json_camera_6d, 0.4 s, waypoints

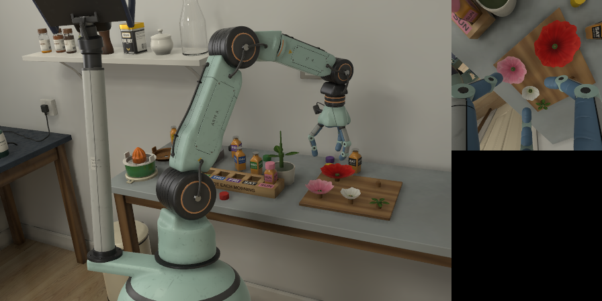R 328 5 1413, 4 94 35, 100 -1 -10, 75, tips 0 -52 147, 35 20 143, -37 21 145. Base. Camera 702, -7 -93 -37
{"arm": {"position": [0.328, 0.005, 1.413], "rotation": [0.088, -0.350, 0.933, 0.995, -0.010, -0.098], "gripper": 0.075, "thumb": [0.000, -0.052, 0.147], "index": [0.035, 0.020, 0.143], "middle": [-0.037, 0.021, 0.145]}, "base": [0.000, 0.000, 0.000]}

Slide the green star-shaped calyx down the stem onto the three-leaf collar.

{"arm": {"position": [0.427, 0.080, 1.347], "rotation": [-0.119, -0.347, 0.930, 0.991, -0.103, 0.088], "gripper": 0.054, "thumb": [0.000, -0.034, 0.136], "index": [0.030, 0.017, 0.135], "middle": [-0.030, 0.017, 0.135]}, "base": [0.000, 0.000, 0.000]}
